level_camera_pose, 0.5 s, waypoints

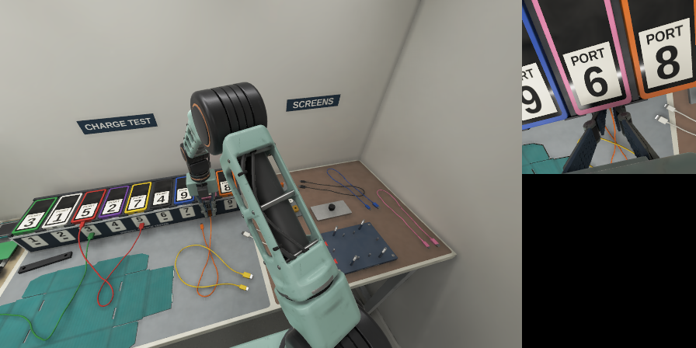R -200 637 518, 0 100 -1, 97 0 25, 15. Base. Camera 699, 0 65 76, 100 0 0
R450659379500600499597500525015 B500500500

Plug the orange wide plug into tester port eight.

R450659380500600500597500525028
